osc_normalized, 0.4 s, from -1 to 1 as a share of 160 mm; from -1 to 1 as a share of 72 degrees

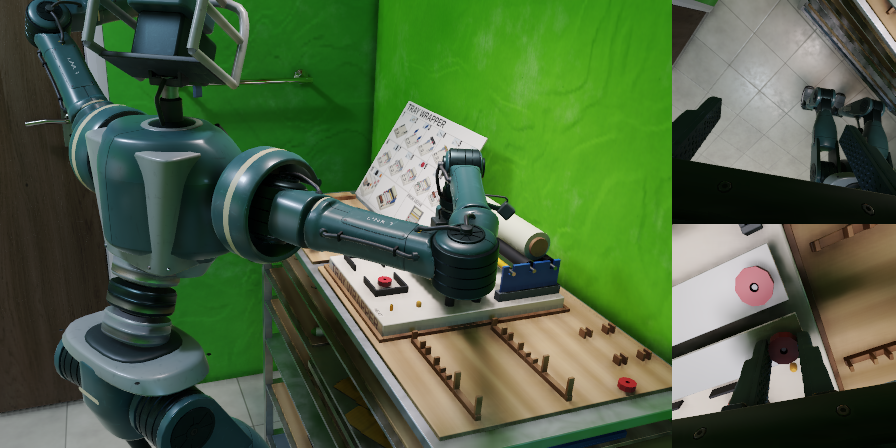R 350 -378 99, 0 0 -100, -63 -78 0, 25. L 356 412 328, 0 0 -100, 0 -100 0, 110. Base. Camera -633 -933 640, 71 60 -37, 66 -75 3

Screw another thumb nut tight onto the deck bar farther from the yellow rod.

[0.001, -0.003, 0.000, 0.000, 0.001, -0.642, 0.73, 0.000, 0.000, 0.000, 0.000, 0.000, 0.000, -1.00, 0.000, 0.000, 0.000]
